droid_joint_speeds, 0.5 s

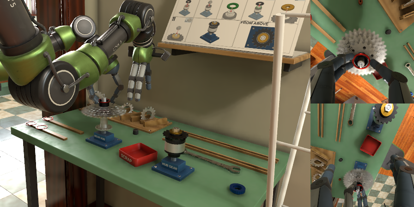R joints -23 21 99 10 -81 167, 584 12 200, 0 0 -100, -79 -61 0, 126, tips 0 -75 146, 12 74 147, -12 74 147. L joints -7 4 113 16 -80 157, 524 140 149, 0 0 -100, 85 -53 0, 36, tips 0 26 145, 12 -27 147, -12 -27 146. Torso joints 733. Base. Camera 50 -757 435, 58 76 -28, 80 -60 5

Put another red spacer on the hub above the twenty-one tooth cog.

[0.00, 0.00, 0.00, 0.00, 0.00, 0.00, 0.00, 0.000, 0.000, 0.000, 0.000, 0.000, 0.000, 0.000, 0.000, 0.000, 0.00, -0.01, -0.01, 0.00, 0.02, -0.01, 0.85, 0.000, 0.000, 0.000, 0.000, 0.002, -0.002, 0.000, 0.004, -0.002, 0.000, 0.000, 0.000, 0.000]
